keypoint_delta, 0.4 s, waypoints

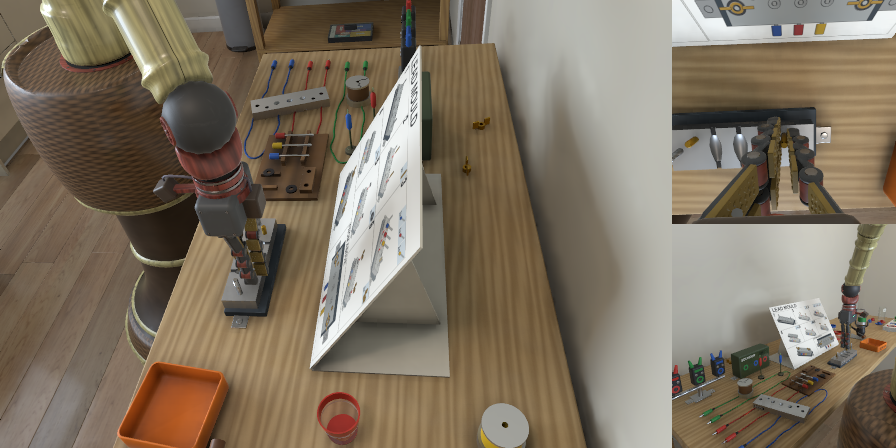R -192 609 514, 0 100 1, -10 0 -99, 6. Camera 672, -7 71 70, 99 10 0

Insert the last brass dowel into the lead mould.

R501500500499499510497499490
